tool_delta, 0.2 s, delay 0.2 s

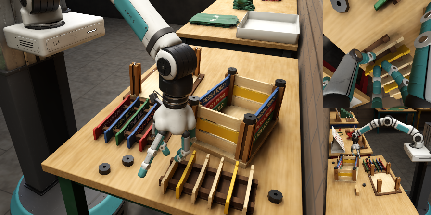R 32 477 573, 0 100 0, 93 0 -37, 19, tips 0 -18 146, 112 -36 130, 10 14 146, -11 15 146, -112 -37 129. Base. Camera 558, 0 51 86, 100 0 0

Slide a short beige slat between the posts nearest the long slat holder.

R499500516500500500501t500500499i502499498m500500500r500500500l500500500
